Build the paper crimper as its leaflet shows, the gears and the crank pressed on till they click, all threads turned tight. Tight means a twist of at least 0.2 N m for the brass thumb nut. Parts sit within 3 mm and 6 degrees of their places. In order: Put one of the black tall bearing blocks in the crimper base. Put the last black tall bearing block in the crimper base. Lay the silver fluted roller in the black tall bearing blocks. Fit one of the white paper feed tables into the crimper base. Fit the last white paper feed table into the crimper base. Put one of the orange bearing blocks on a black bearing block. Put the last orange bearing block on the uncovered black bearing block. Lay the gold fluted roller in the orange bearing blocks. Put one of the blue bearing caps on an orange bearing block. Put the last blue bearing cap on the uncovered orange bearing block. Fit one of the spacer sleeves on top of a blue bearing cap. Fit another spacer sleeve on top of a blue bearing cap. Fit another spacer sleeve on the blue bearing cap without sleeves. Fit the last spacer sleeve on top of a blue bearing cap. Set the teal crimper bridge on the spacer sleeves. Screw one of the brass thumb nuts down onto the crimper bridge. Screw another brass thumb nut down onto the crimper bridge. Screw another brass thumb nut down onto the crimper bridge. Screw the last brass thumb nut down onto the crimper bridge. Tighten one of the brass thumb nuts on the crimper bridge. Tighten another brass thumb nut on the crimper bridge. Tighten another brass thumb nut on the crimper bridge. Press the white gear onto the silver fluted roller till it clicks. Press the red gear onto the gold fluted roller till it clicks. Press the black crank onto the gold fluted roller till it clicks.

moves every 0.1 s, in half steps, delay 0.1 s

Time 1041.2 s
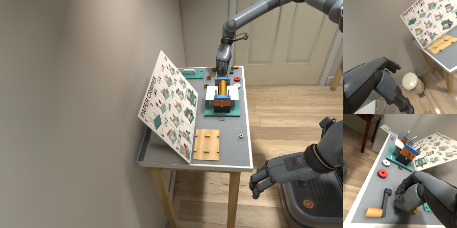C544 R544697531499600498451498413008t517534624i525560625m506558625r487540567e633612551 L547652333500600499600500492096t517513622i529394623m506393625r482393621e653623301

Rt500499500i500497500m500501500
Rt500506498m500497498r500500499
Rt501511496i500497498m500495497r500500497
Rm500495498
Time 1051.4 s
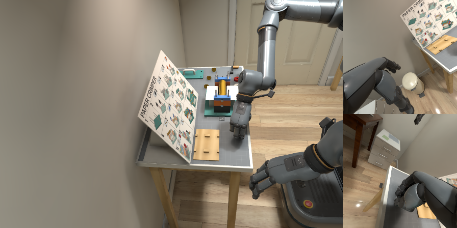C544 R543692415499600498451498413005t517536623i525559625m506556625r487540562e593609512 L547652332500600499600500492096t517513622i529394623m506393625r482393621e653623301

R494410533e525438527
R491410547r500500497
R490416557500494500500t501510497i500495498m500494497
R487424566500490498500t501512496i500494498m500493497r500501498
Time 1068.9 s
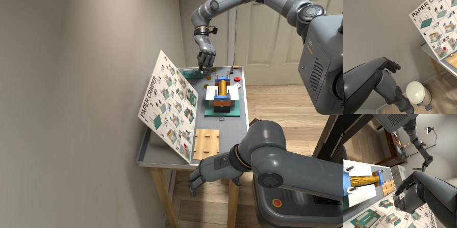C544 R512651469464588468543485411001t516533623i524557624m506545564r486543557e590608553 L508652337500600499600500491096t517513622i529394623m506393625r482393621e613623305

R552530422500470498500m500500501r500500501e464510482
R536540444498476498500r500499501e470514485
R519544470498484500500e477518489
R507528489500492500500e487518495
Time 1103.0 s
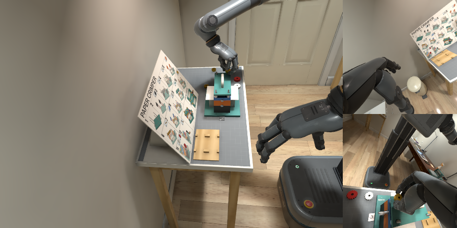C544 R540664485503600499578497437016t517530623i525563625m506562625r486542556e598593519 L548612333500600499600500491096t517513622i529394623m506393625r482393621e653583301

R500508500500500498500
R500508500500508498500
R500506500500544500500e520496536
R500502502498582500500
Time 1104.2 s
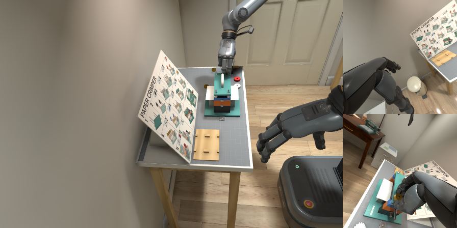C544 R540666485494599487452486413016t517530623i525564625m506563625r486542556e626584548 L548611333500600499600500491096t517513622i529394623m506393625r482393621e653583301

R498502502498542502500
R500502502498532502500e513486507
R500502500498528500500
R500502498498528500500
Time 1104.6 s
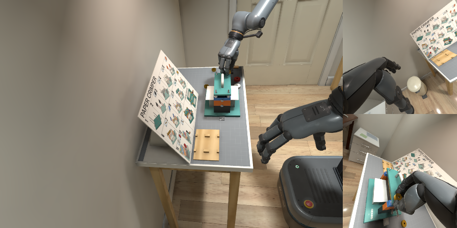C544 R540666485490599489431485429016t517530623i525564625m506562625r486542556e627578549 L548611332500600500600500491096t517513622i529394623m506393625r482393621e653583301

R500502498500528500500
R500500500500528502500
R500500500500530502500
R498502498502552496500
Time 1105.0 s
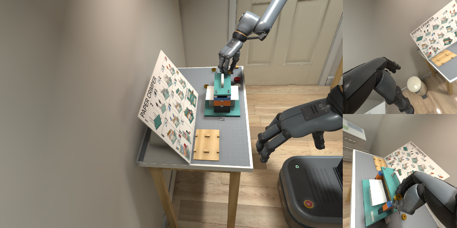C544 R541666485488599491418485445016t517530623i525563625m506562625r486542556e633587551 L548611333500600499600500491096t517513622i529394623m506393625r482393621e653583301

R498502498503582488500
R496500500502600486500e475564475
R496502500502606486500
R496500500501606490500
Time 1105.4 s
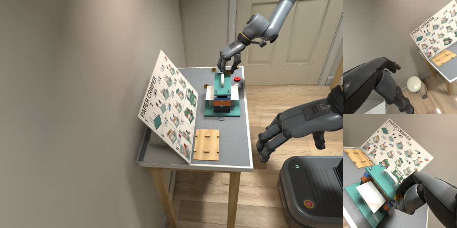C544 R540666485493600498400493494016t516530623i525563625m506562625r486542556e632600549 L548611333500600499600500491096t517513622i529394623m506393625r482393621e653583301

R498502502500606496500e441556440
R500502502500606500500e436542435
R500502500502604500500i500495498m500495498
R500500500502574498500
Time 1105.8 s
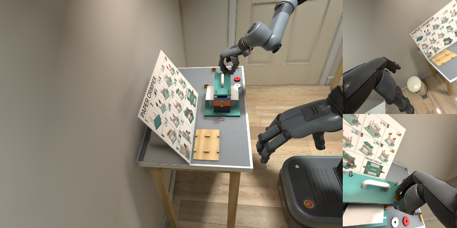C544 R540666485496600501433497574016t517529624i525562625m506561624r486542556e617614533 L548611333500600499600500491096t517513622i529394623m506393625r482393621e653583301

R502500500502532498500
Re494496497
R502500502
hold
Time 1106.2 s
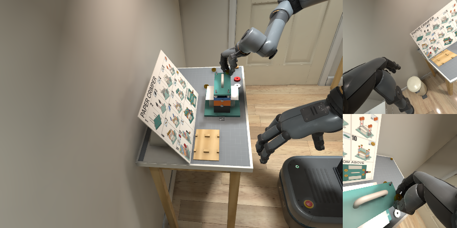C544 R540666485497600503452496588016t516529624i525563624m506562624r486542556e614615529 L548612333500600499600500491096t517513622i529394623m506393625r482393621e653583301

Rm500495499
Rt501505499i500498499m500498499
Rt500499500i500501500m500500499
Ri500501500m500501500
Rt500498500i500502500m500502500
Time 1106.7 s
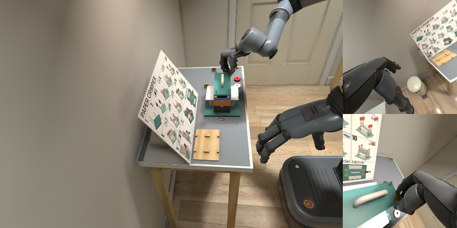C544 R540666485497600503452496587019t517528624i525564624m506563624r486542556e614615529 L548612333500600499600500491096t517513622i529394623m506393625r482393621e653583301

Rt500498500i500502500m500502500
Rt500496500i500504500m500504500
Rt500496500i500505500m500506500r500499504
Rt500498500r500499505
Rr500499505
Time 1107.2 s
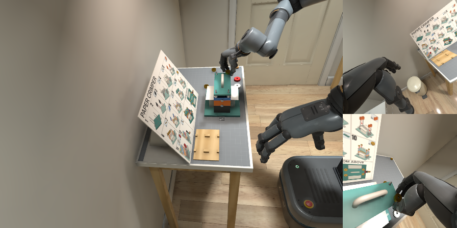C544 R541666485498600503452496587028t517524624i526569624m506568624r487542558e615615529 L548611333500600499600500491096t517513622i529394623m506393625r482393621e653583301

R500500500500498500500r500499506
R498498500498470498500r500499505
R496494500495430494500r500499504
R498494500497408494500e546452565
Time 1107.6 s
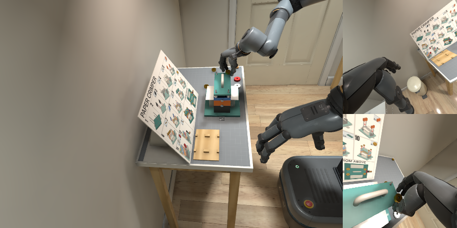C544 R540666485498600501438498579030t517524624i526570624m506570624r487540565e618612535 L548612332500600500600500491096t517513622i529394623m506393625r482393621e653583301

R502496500498400498500r500500501
R504498500500400502500
R504498500501400508500e554446550
R504496500498398514500
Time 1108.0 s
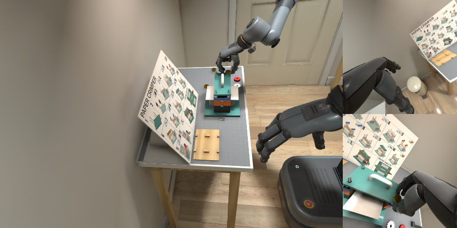C544 R540665485500600501404499527030t517524624i526570624m506570624r487540566e626604544 L548611333500600499600500491096t517513622i529394623m506393625r482393621e653583301

R506492501494400521500
R506492503494418519500
R502496504495444511500
R498498500498460502500
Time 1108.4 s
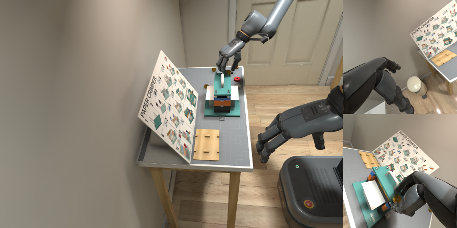C544 R541664485488599495412487454030t517524624i526570624m506570624r487540567e635591552 L548611333500600499600500491096t517513622i529394623m506393625r482393621e653583301

R498500500500466498500
R500500500500466498500
R500500502500466500500
R500500504500468500500e461434478 Le500500498
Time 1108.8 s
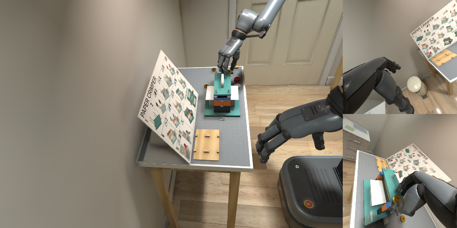C544 R540664485490599491427486433030t517524624i526570624m506570624r487540567e630581550 L548612333500600499600500491096t517513622i529394623m506393625r482393621e653583301

R500500502500470500500
R498498500500472500500
R502502498500470498500
R502498500500470498500e489522495
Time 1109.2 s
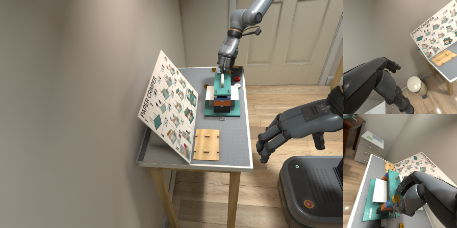C544 R540664485491599489441486420030t517524624i526570624m506570624r487540567e626577548 L548612332500600499600500491096t517513622i529394623m506393625r482393621e653583301

R502498502500470500500
R500500500502462500500
R498504498510436497500
R496504498516412496500e434534451
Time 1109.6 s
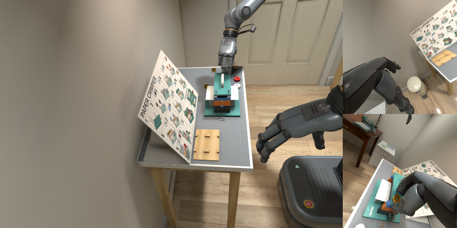C544 R541664485494599488462487408030t517524624i526570624m506570624r487540567e623582546 L548611333500600499600500491096t517513622i529394623m506393625r482393621e653582301

R498506496518400498500
R498506496518400502500e425516428
R500502500512400503500
R500500502506400501500
